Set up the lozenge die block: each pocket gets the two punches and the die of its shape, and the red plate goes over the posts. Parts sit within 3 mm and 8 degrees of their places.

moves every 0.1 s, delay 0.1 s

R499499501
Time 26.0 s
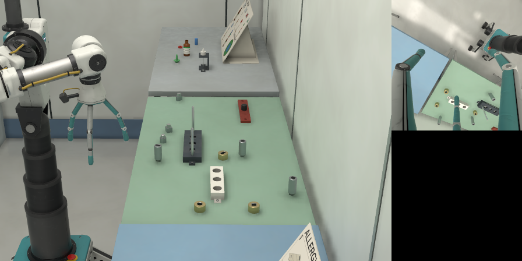C526 R427704646500600500500500600175t500404700i583548700m417548700e349645605

R500501507t500506500i495497500m505497500
R503504516t500512500i490494500m510494500
R508509531500499500500t500512500i490494500m510494500
R513515546500498500500t500511500i491495500m509495500
R516520558500495500500t500511500i490495500m510495500
R518523566500492500500t500511500i490495500m510495500
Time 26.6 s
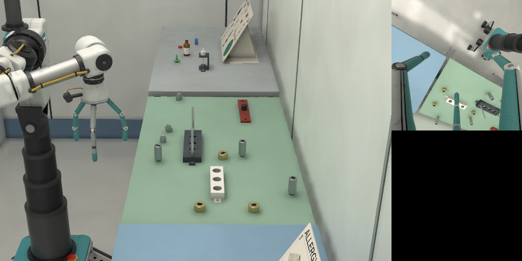C526 R429706653500600500499500600152t500418700i571541700m429541700e357649604

R519523569500489500500t500511500i491495500m509495500
R519524571500486500500t500511500i491494500m509494500
R519524572500485499500t500511500i491494500m509494500e578542526
R518524572500484499500t500511500i490494500m510494500e574532532
R518524572500484499500t500511500i490495500m510495500e569521535
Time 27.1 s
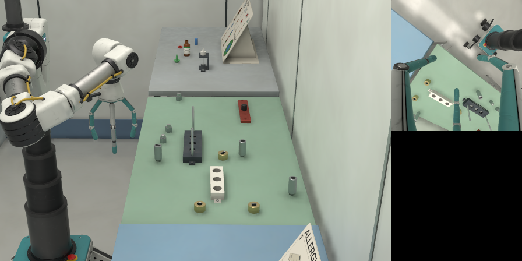C526 R437717683500600500482500598112t500438700i555531700m445531700e397671613

R518524571500484500500t500511500i490494500m510494500e565511537
R518524571501485500500t500511500i490494500m510494500e561504541
R518524570501485500500t500512500i490494500m510494500e557504544
R518524570500485499500t500512500i490494500m510494500e554508548
R518524570500484499500t500512500i490494500m510494500e550513553
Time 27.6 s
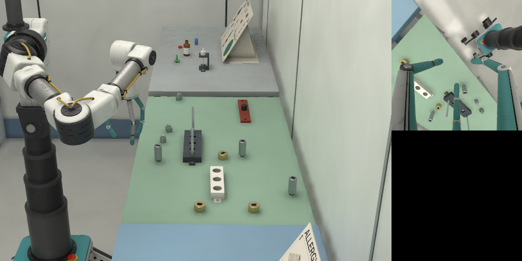C526 R444727708499600500463500593080t500455700i541523700m459523700e419674627

R518525570500484499500t500512500i489494500m511494500
R519524570501484499500t500513500i489494500m511494500
R518525570501485499500t500506500i490494500m510494500
R518524570501485499500t500505500i495497500m505497500
R518525571501484499500t500505499i495497499m505497499
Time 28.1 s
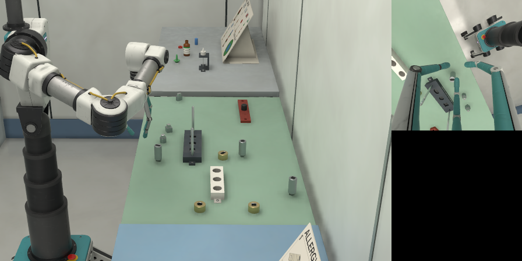C526 R453738738500600499442500582040t500474700i523513700m477513700e441681656

R519525571501484499500t500512497i488493496m512493496
R519525570501485499500t500499500i499500500m501500500
R518525570500486499500t500496501
R518524568500488499500
R516524565500490499500
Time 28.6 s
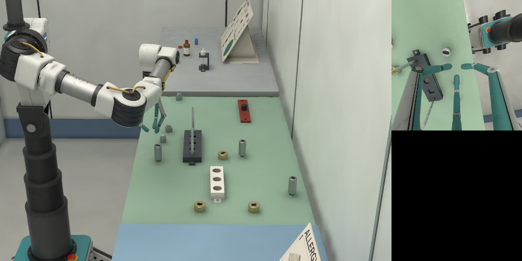C526 R461747764500600500428500569031t500477699i519511699m481511699e449685677

R515523557501493499500
R512522548
R509520535
R505517523
R502513512
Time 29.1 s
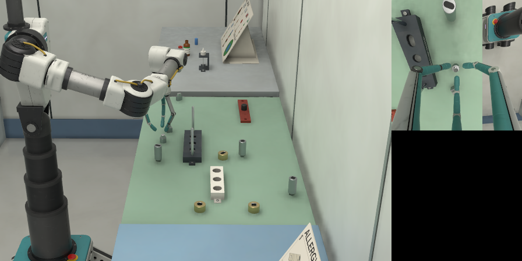C526 R467758787499600499421500562035t500476700i521512700m479512700e451688700

hold
hold
hold
hold
hold
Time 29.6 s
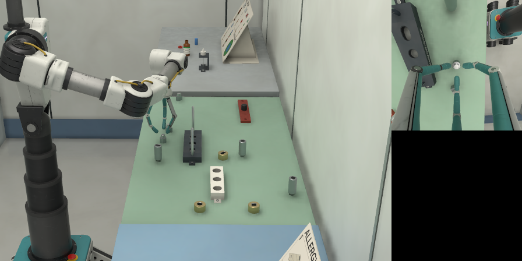C526 R468760788500600500421500562035t500476700i521512700m479512700e450689701

hold
hold
hold
R499499502
R499498502
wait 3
R499500501
R499505500
R500512499
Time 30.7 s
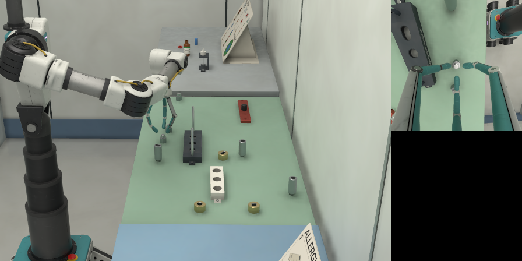C526 R468760789500600500421500562035t500476700i521512700m479512700e451689701

R500518499
R500521500t500503500i498498500m502498500
R499518501t500505500i496497500m504497500
R499514501t500505500i496497500m504497500
R499508501t500505500i495498500m505498500
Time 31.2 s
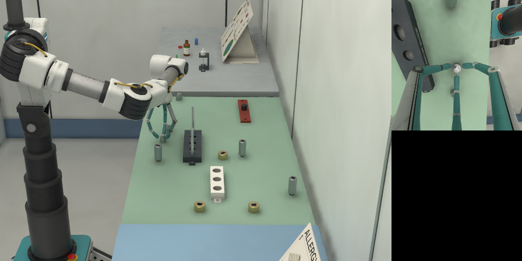C526 R468767788500600500421500562028t500480700i518510700m482510700e449693701

Rt500505500i495498500m505498500
Rt500500499i495497500m505498500
Rt500503499i496497499m504497499
Rt500510496i488493495m511493495
Rt500517495i481489492m518489492
R500495501t500518494i479488491m520488491
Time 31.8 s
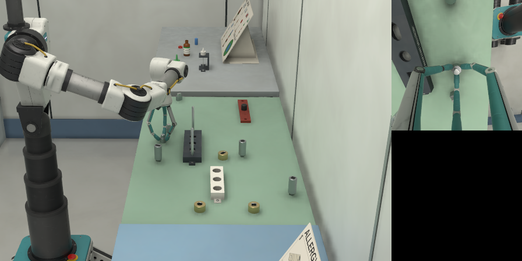C526 R468769788500600500421500562021t500483699i515509700m486508699e449693701

R500487500
R508477497500498500500t500514496i483489493m517490493
R521469491500495500500t500511497i486490494m514492495
R537467484500490500500
R550471478499486500500t500513496i484489493m516491494
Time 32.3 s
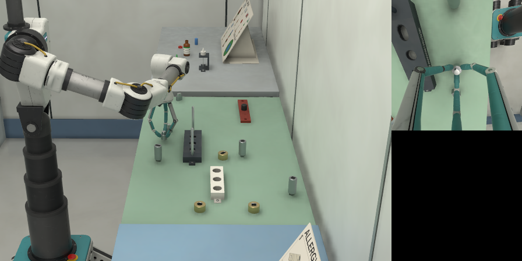C526 R470764787500600500420500560020t500483699i514509700m486508699e450690700

R555477475499484500500t500515495i481488492m518490493
R556483475499484500500t500517495i479487491m520489492
R549492478500486500500
R537505483t500516495
R524514489500495499500i480486491
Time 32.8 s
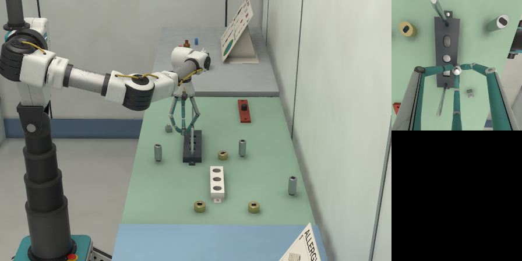C526 R493755777499600500409499542020t500484699i514509700m486508699e453681698

R513517495
R505514499
hold
hold
hold
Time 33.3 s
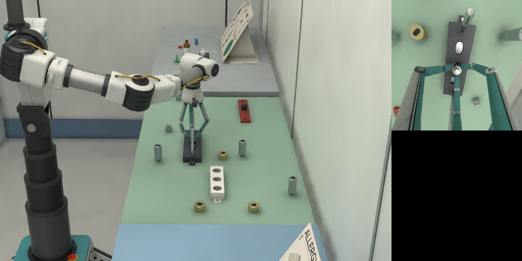C526 R498761775500600500408500539020t500484699i515509700m486508699e452683698

hold
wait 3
R499500500
R500502500500500501500
R500504500
R499505500
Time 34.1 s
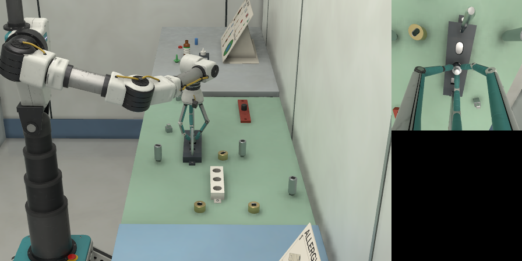C526 R498762775499600500408500539020t500484699i515509700m486508699e452684698

R499506501
R499506501
R499506501
R499506501
hold
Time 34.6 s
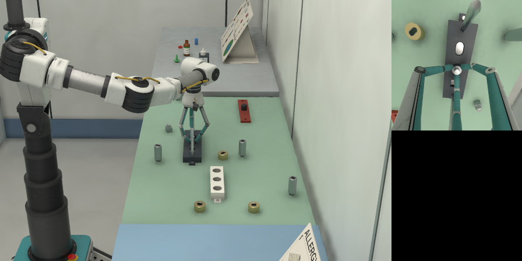C526 R498765775499600500408499539020t500484699i515509700m486508699e452685699

R499502500
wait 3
Rt500511496i484489493m515491494
R499497501t500504499i495496498m505497498
R499489501t500499500i501500500m499500500
R497479502t500499500i501501500m499501500
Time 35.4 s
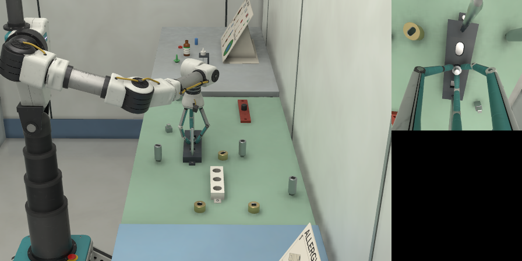C526 R498765775499600500408499539022t500483699i516509700m485509699e452685699

R489467507500498500500t500498500i501501500m499501500
R478461513500495500500t500501500i499500500
R467466521500488500500t500497500i503502500m496502500
R461475525500482500500t500494500i506503500m494503500
R459484530500477500500
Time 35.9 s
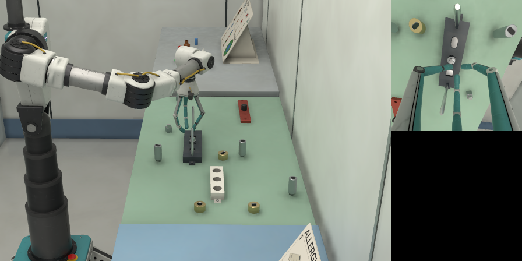C526 R490752780500600500405500530030t500479699i519512700m482511699e453680699

R461488533500475500500i503501500
R465490538500474500500
R470491542500474500500
R477492546500474500500
R482494548500474500500
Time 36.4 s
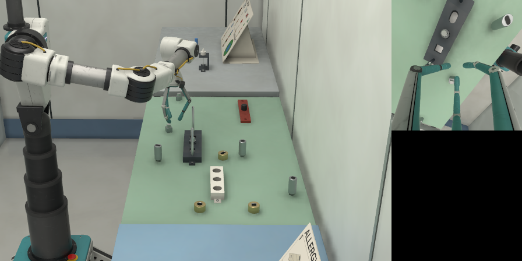C526 R477749793500600500400500498037t500475699i522513700m479513699e453679706

R487502548500475500500
R489513545500477500500
R492524535501483500500
R495531524501490500500
R497529512
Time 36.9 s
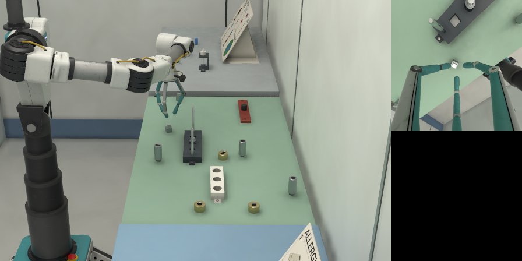C526 R473754811499600500406499467037t500475699i522513700m479513699e450679724

R498523506
R498514502
R498507501500500499500
hold
hold
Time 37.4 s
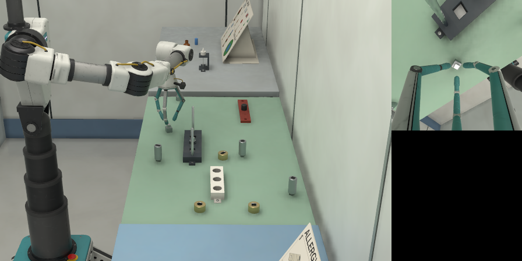C526 R472761812500600500406500466037t500475699i522513700m479513699e449682726

hold
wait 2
R500505500
R500510499
R500517499
R500519500t500502500i497498500m502498500
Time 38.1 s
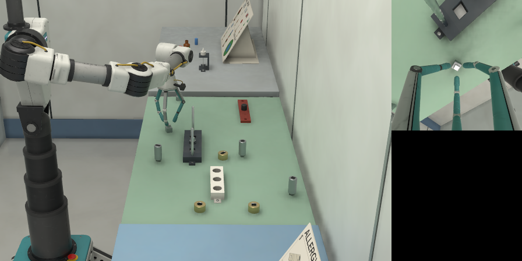C526 R473763812500600500406500466037t500475699i522513700m479513699e449683726

R499518500t500504500i495497500m504497500
R499514501
R499508501t500504500i495497500m504498500
Rt500504501i495497500m501500500
Rt500504501i499500500
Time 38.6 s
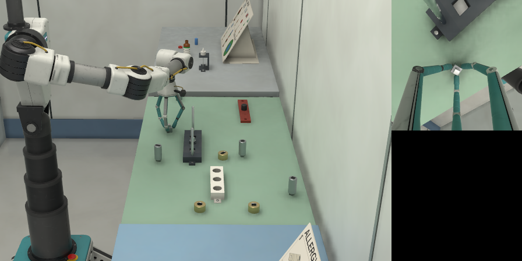C526 R473769812500600500406500466027t500480699i517509700m482510700e448686727

Rt500505500
Rt500503499i494497498m504498499
Rt500508497i486492495m512493496
R499495500t500510496i481489493m517490494
R499487499t500510496m517492494
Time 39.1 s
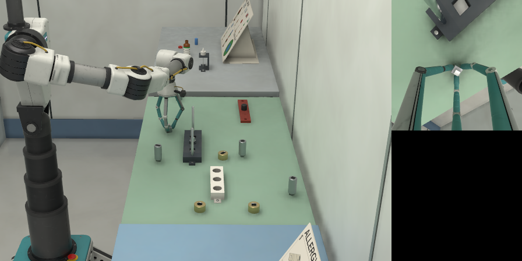C526 R473769812500600500406500466022t500485699i515508700m483509699e448686727

R499478489500501500500i483491494
R498473473500504500500i483492494
R500474455500509500500
R502481442500514500500t500510497i481491493m519492493
R513487441500517500500t500512496i479490492m521490492
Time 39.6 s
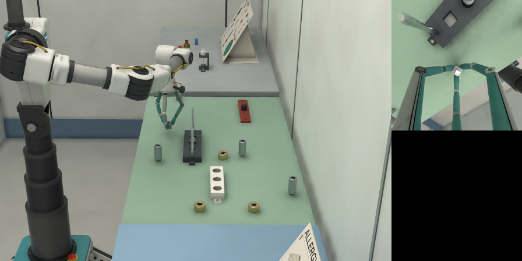C526 R473761803500600500404500471021t500486698i515508700m483509699e451683719

R529490450500519501500t500513495i477489490m523489491
R544492466500519501500
R553494484499518501500t500513496i476489491
R552497497499514500500
R545500504
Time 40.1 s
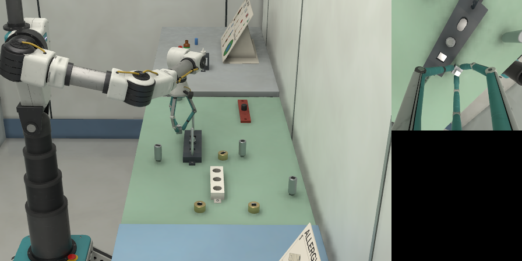C526 R487758787499600501400499496020t500486698i515508699m483509699e453681703

R534504505
R522508503t500512496m524490491
R511508502
hold
hold
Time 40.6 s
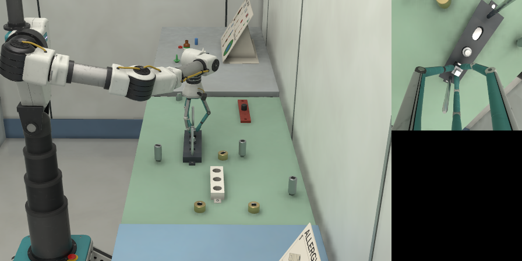C526 R499761788500600500400500501020t500486698i515508700m484509699e453680712

Ri476490490
hold
hold
R499499500
hold
Ri475490490m525491490
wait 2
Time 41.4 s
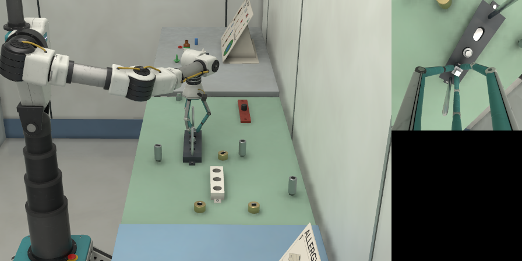C526 R499761788500600500400500501020t500486698i515508700m484509699e453680711

R499500501500501502500t500511497i475491491m524491491
R499502501500500505500
R499505501500500506500
R500506501
R499506501
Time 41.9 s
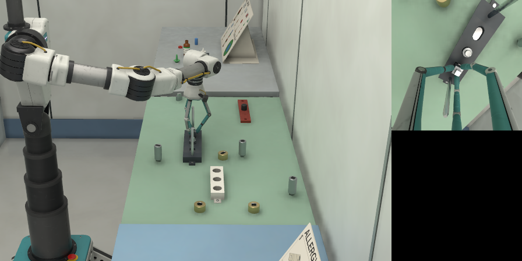C526 R498762788496600500400496501020t500487698i515509700m484510699e452681713

R499506501
R498506501
R499506501500500500500
R499505501
Rt500510497i475492490m524492491
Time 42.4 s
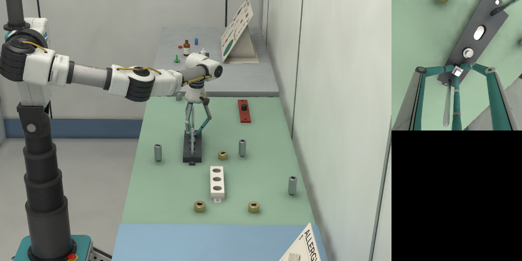C526 R498765788494600500400494501020t500487698i515509700m484510699e452682715

hold
hold
Rt500505499i487496496m513496496
R499498501t500499500i500499500m500499500
R499491501i501500500m499500500
R499482501t500498500i501501500m499501500
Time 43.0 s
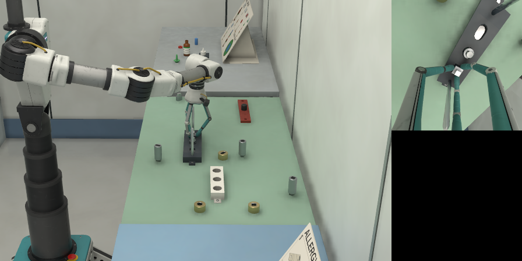C526 R498765788494600500400494501023t500486699i516509700m482510700e452682715

R499467500t500498500i501501500m499501500
R498455500t500496500i502502500m498502500
R498445500t500493501i504502500m497502500
R499439501m498501500
R499440501t500496501e505474501
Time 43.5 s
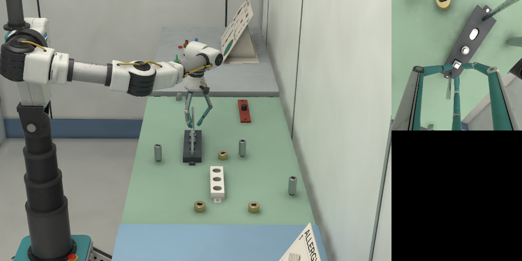C526 R498751788494600500400494501032t500479699i519511700m480512699e453677713

R499444501t500498500
R499452501
R499462501
R498478501
R498493501
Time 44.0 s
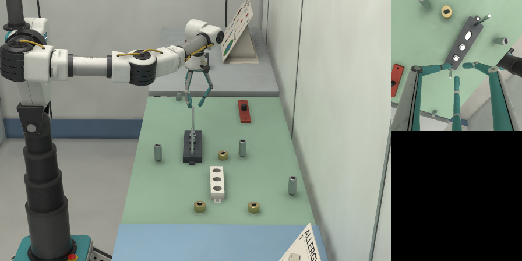C526 R498731788494600500400494501035t500476699i520512700m479512699e455667712

hold
hold
R499501501
hold
hold
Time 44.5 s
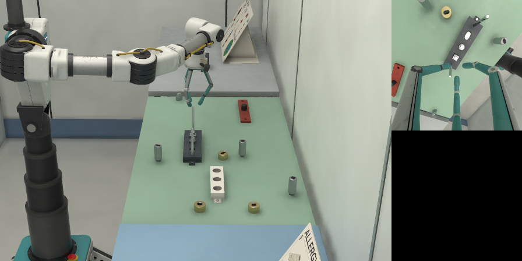C526 R498731788494600500400494501035t500476699i520512700m479512699e455666712

hold
hold
B501503500
B502510500
B504522500
B506534500
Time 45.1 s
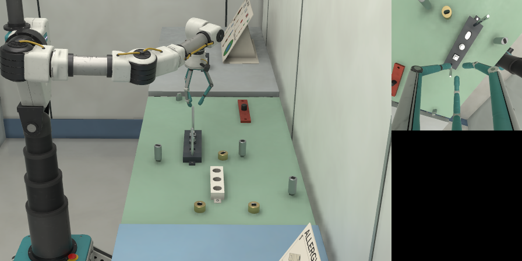C526 R499731788494600501400494501035t500476699i520512700m479512699e455666714

B509545500
B511553500
B512560500
B513565500
B514567500
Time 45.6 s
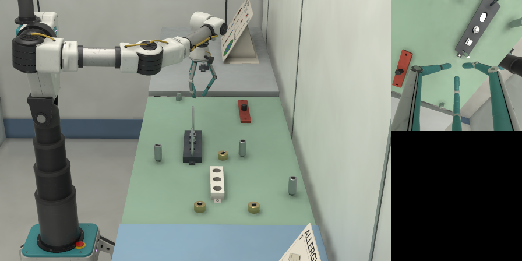C526 R503731813494600500400494501035t500476699i520512700m479512699e460666740

B514567500
B513566501
B512563501
B512557500
B510549500
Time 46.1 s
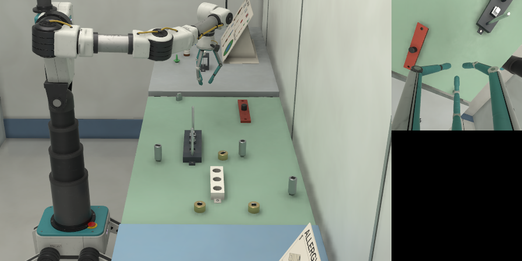C526 R511731851494600500400494501035t500476699i520512700m479512699e468666777

B508540500
B506530500
B504518500
hold
hold
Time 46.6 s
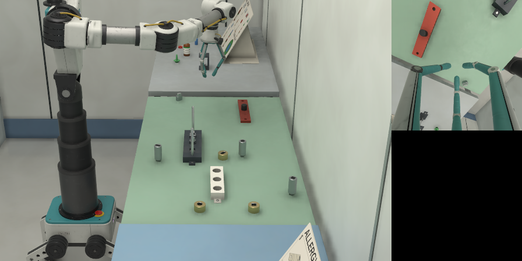C526 R514731868494600500400494501035t500476699i520512700m479512699e471666790

hold
hold
hold
hold
hold
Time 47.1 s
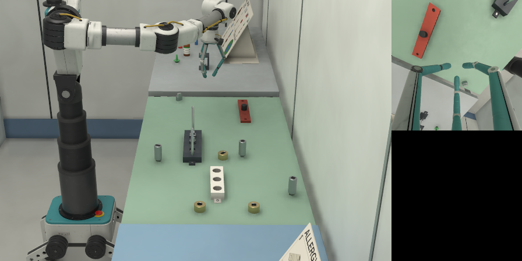C526 R514731866494600500400494501035t500476699i520512700m479512699e471666791

hold
hold
R493503506t500499500i501501499m499500500
R486508512500501500500t500498500
R478515520500506499500
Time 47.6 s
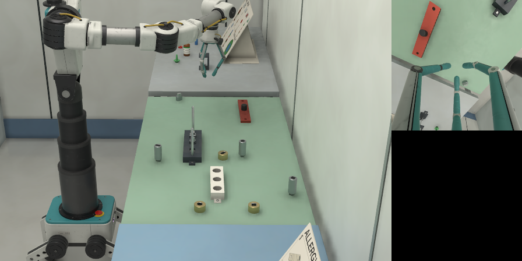C526 R513731867494600500400494501036t500476699i521512699m479512700e471666791

R473519524499512499500i501500500
R470521526499518499500
R470521526499522499500
R471520526499524498500
R472519525499525498500
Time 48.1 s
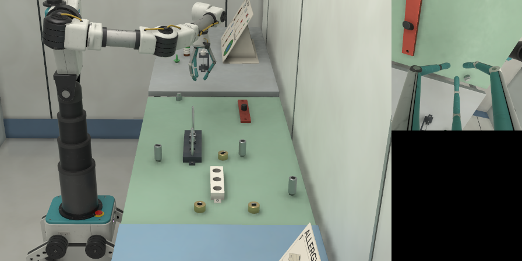C526 R503739876496600500402496521037t500474699i522512699m478512700e470671794

R472519524499525498500
R472519524500525498500
R472519524500525498500
R472519525500525499500
R471520526499524499500
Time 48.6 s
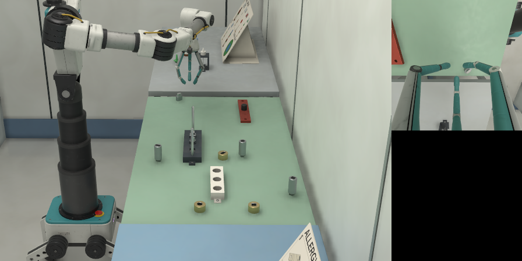C526 R492748887499600501417499556037t500474699i522512699m478512700e467678801

R471522526499523499500
R473523524499517499500
R476523521500510499500
R482521516
R489518510
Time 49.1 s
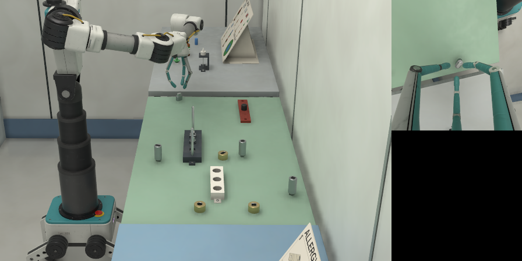C526 R482756895500600500431500572037t500474699i522512699m478512700e464682807

R494512505500501500500
hold
hold
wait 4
R500501499
R500503498
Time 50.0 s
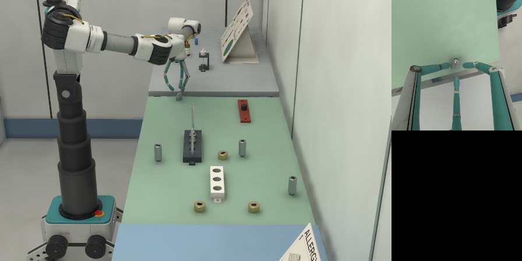C526 R481760897500600500432500573037t500474699i522512699m478512700e463685809

R500505496
R500507496
R500513497
R500518499t500503500i498499500m503499500
R499519500t500505500i496498500m504498500
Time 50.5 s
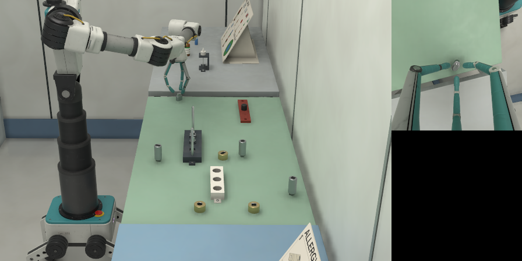C526 R481764895500600500432500573037t500474699i522512699m478512700e462687808

R499516501m504498500
Rt500505500i496498500m504497500
R499505500t500505500i497498500m504497500
R499501500t500505500i497498500m504497500
Rt500501500i500500501m501500500
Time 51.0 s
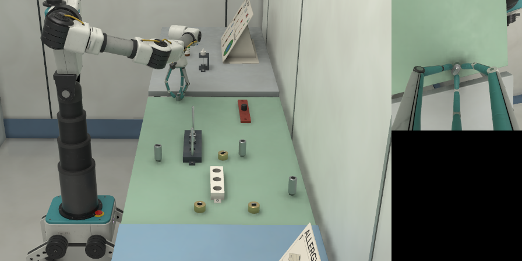C526 R481769895500600500432500573024t500482700i517510699m484509700e461689809

Rt500506498i492496498m508495497
Rt500512495i485491494m516491493
R499495499t500516494i479487491m522487491
R498486497i482488492m520487491
R496479487t500516495i485488494m516486493
R493475469500499500500t500516495i488487494m511486494
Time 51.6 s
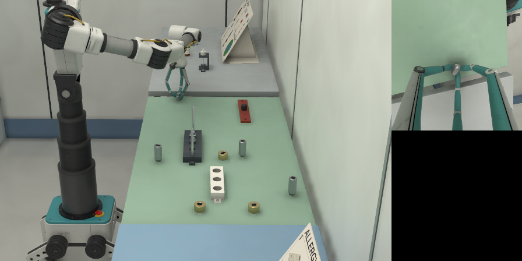C526 R481768895500600500432500573017t500483699i511509698m491510698e462688808

R490478451500497500500m510485494
R488483437500494500500
R485489430500490500500i489487494m510485494e508504428
R484493428500488500500
R484496428500486501500t500517494i490486494m509484494
